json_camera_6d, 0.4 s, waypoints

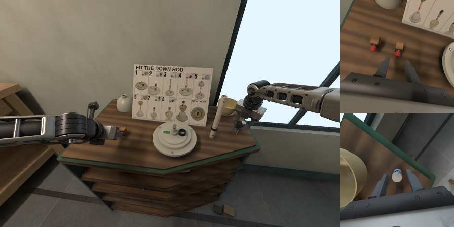R 377 50 614, 13 70 70, 66 46 -59, 50. L -240 89 508, 7 27 96, 99 8 -10, 40. Base. Head 3 38. Camera 465, 0 -79 -62
{"right": {"position": [0.377, 0.050, 0.614], "rotation": [0.742, -0.538, 0.400, 0.657, 0.463, -0.595], "gripper": 0.050}, "left": {"position": [-0.240, 0.089, 0.508], "rotation": [0.103, -0.961, 0.257, 0.992, 0.080, -0.096], "gripper": 0.040}, "base": [0.000, 0.000, 0.000], "head": [0.054, 0.664]}

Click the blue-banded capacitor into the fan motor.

{"right": {"position": [0.377, 0.050, 0.614], "rotation": [0.742, -0.538, 0.401, 0.657, 0.463, -0.595], "gripper": 0.013}, "left": {"position": [-0.240, 0.090, 0.508], "rotation": [0.103, -0.961, 0.257, 0.992, 0.080, -0.096], "gripper": 0.040}, "base": [0.000, 0.000, 0.000], "head": [0.052, 0.664]}
